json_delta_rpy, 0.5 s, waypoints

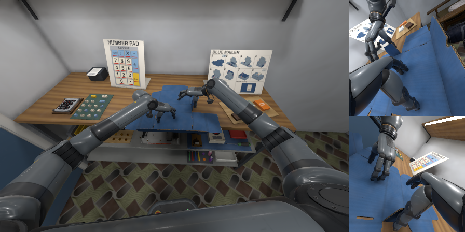R 675 -148 922, 15 24 -96, 48 83 29, 96, tips 17 -13 122, 29 104 124, 6 106 125, -13 40 67. L 586 -4 877, 0 -3 -100, -34 94 -3, 85, tips 17 6 123, 28 -95 125, 6 -96 124, -13 -41 64. Base. Head -6 49. Camera 123 -8 1435, 65 -6 -76, -10 -100 0

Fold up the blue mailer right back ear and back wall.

{"right": {"position": {"x": 10.2, "y": 4.9, "z": 11.2}, "rotation": {"roll": 0.0, "pitch": 0.2, "yaw": 0.0}, "grip": 0.94, "thumb": {"thumb_x": 0.0, "thumb_y": 1.0, "thumb_z": 0.0}, "index": {"index_x": -0.9, "index_y": -12.8, "index_z": 1.1}, "middle": {"middle_x": 0.0, "middle_y": -10.2, "middle_z": 0.0}, "ring": {"ring_x": 0.0, "ring_y": 0.0, "ring_z": 0.1}}, "left": {"position": {"x": -1.9, "y": 2.9, "z": -17.4}, "rotation": {"roll": 0.5, "pitch": 0.9, "yaw": -0.4}, "grip": 0.86, "thumb": {"thumb_x": -0.2, "thumb_y": -4.0, "thumb_z": 1.0}, "index": {"index_x": 0.0, "index_y": -0.9, "index_z": -0.8}, "middle": {"middle_x": 0.0, "middle_y": -0.3, "middle_z": 0.9}, "ring": {"ring_x": 0.0, "ring_y": 1.0, "ring_z": 1.2}}, "head": {"pan": -0.1, "tilt": 0.0}}
